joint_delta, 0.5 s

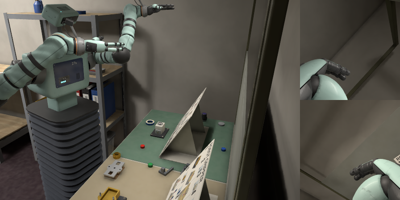R joints 69 64 -27 104 -89 47 -96, 490 -90 1446, -10 99 4, 97 10 -22, 81, tips 13 -10 103, 18 89 104, 3 90 105. L joints 102 -1 55 122 -9 -102 71, 428 416 1562, 100 -7 4, -7 -100 -6, 81, tips 13 10 103, 18 -89 104, 3 -90 105. Torso joints 349. Base. Camera 1151 -772 1589, -53 76 -38, 82 58 0

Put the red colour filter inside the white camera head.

R494502506498507502491500 L500495494500494502503500 B504592372
